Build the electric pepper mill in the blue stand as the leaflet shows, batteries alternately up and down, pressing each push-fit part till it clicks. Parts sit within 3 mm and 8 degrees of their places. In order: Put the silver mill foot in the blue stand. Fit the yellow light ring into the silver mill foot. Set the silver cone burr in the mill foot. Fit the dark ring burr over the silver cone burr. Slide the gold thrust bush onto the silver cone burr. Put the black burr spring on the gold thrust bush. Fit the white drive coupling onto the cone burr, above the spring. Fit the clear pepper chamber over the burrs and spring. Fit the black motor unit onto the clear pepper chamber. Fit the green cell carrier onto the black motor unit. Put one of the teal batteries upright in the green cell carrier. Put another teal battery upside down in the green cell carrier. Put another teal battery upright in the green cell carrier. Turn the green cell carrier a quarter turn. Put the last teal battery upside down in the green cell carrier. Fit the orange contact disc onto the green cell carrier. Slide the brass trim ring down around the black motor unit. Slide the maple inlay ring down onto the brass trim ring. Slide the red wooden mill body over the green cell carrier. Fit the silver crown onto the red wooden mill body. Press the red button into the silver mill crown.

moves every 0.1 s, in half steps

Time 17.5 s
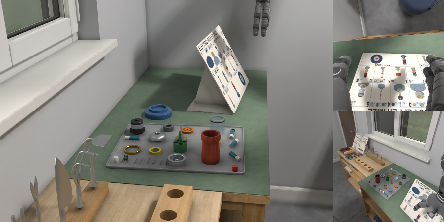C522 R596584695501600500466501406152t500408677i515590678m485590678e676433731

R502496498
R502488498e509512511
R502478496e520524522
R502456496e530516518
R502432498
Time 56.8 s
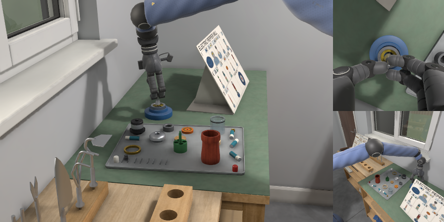C522 R486639643510599503525500403000t500488658i515508660m485506659e572523580

R504512499
R503510497
R503506497
hold
hold
hold
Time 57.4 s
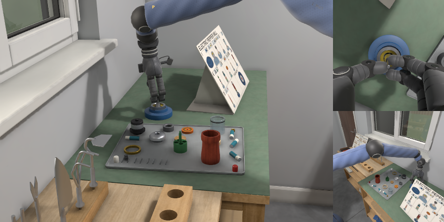C522 R486641643509600503525500403000t500488658i515508660m485506659e572525581

hold
Rt500501500i500498499
R503494497t500501500i500499500
Rt500499500i500501500m500501500
R502492499t500497500i500503500m500503500
R503478497t500496499i500504499m500504500
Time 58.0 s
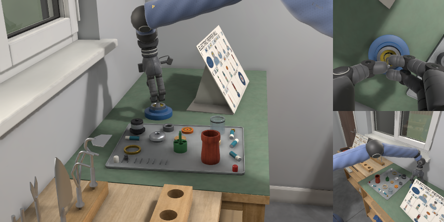C522 R485641643509600503525500403000t500487659i515509661m485507659e572524581

R503460497t500494500i500507499m500508500
R503438497t500495500i500507500m500509501
R505428493t500498500i500504500m500506501
R510448478501500502500t500492500i500510500m500511500
R516478460500498503500t500485500i500516500m500517500
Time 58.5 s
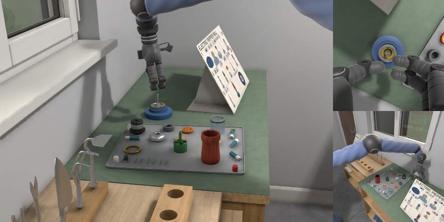C522 R486627641509600503525501403014t500481658i515517660m485517660e575516578

R521504445498498504500t500485501e536482517
R524518432498500504500e536474511
R526524423498500504500t500496500e535468504
R531530413497500505500e540476513
R534534408495500507500e546494526
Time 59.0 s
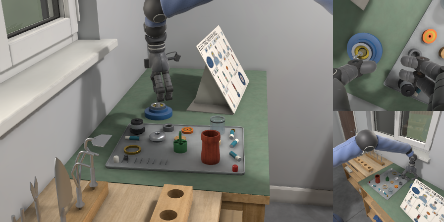C522 R492633622505600502526501403044t500466659i515532660m485532660e589506582

R532536409495500507500
R527536421497500505500
R518534450498500504500
R509526477497500503500
R503510492
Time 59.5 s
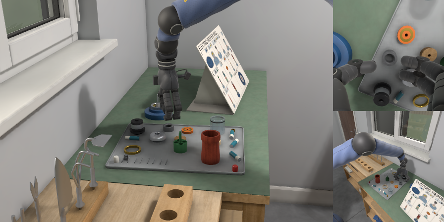C522 R497644605500600501526501403044t500466659i515532660m485532660e598507588

hold
R503494500
hold
hold
R503506500
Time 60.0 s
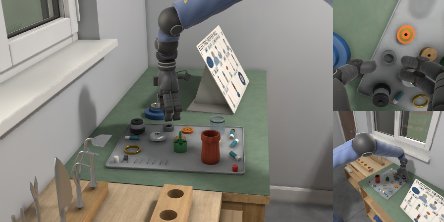C522 R497644605500600500526500403044t500466659i515532660m485532660e598507588

R502518499
R502530499
R502536499
R503530497
R503518497
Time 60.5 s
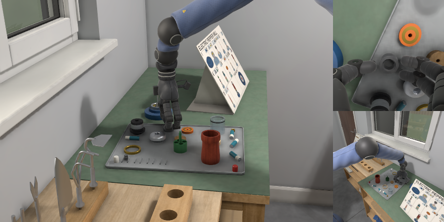C522 R497653605500600500526500403044t500466659i515532660m485532660e596512590

hold
R502498499
hold
Rt500506500i500491500m500492500
Rt500510500i500488500m500488500
Rt500507500
